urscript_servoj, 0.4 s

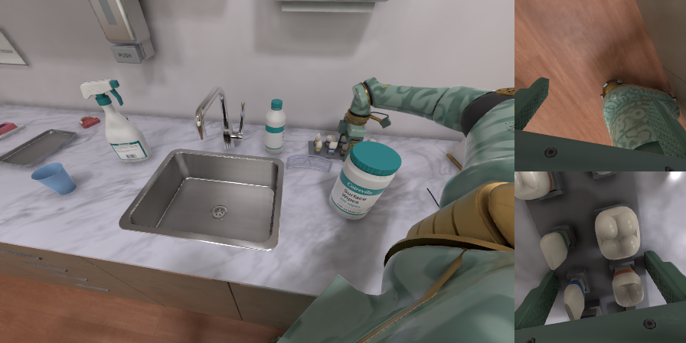R joints 111 85 -113 72 -111 89 -84, 423 -648 12, 0 0 -100, -69 72 0, 95. L joints 62 74 -60 125 109 -106 83, 406 335 6, 0 0 -100, 0 -100 0, 110. Torso joints 220. Base. Head -38 45. Camera 184 -51 455, 56 -43 -71, -61 -79 0
servoj([1.9287, 1.4852, -1.9696, 1.2540, -1.9331, 1.5572, -1.4673]) # right
rq_move(35) # right
servoj([1.0767, 1.2893, -1.0494, 2.1904, 1.8965, -1.8506, 1.4426]) # left
rq_move(0) # left
set_torso([0.220])
set_base([0.000, 0.000, 0.0000])
set_head([-0.6623, 0.7872])

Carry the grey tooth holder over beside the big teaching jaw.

servoj([1.9534, 1.4959, -1.9516, 1.2654, -1.9694, 1.6076, -1.4833]) # right
rq_move(49) # right
servoj([1.0748, 1.2906, -1.0493, 2.1900, 1.8945, -1.8476, 1.4399]) # left
set_base([0.000, 0.000, 0.0002])
set_head([-0.6597, 0.7878])
